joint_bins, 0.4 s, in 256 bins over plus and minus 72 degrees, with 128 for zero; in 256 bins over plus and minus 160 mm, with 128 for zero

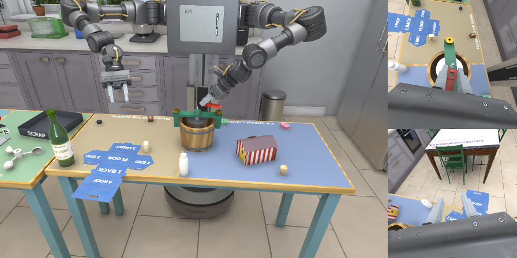R joints 100 53 -120 114 -16 -30 -72, 634 -254 300, 75 34 -57, 42 -91 0, 41. L joints 96 31 -120 111 -23 12 -111, 450 48 229, -14 -67 -73, -98 20 0, 23. Torso joints 851. Base. Camera 1457 124 702, -85 -10 -52, -12 99 1

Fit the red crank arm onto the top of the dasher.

128 128 128 128 128 128 128 95 127 126 129 128 128 126 129 0 128 128 128 128
